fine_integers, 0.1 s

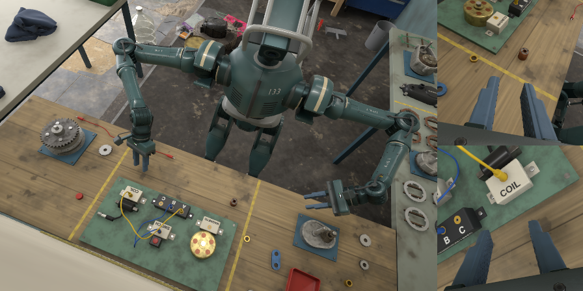R 456 -323 137, 48 10 -87, -29 -92 -26, 42. L 385 309 219, 28 -77 -57, -94 -34 1, 26. Base. Camera 777 25 1039, -50 -9 -86, -34 93 10
45596,-32312,13725,-28209,5148,-6996,4155,38472,30932,21870,19586,-13698,10204,2556,0,0,0

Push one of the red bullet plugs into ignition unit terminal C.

43961,-32177,13647,-27598,6765,-5319,4155,38448,30950,21829,19586,-13698,10206,2556,-10,-4,0
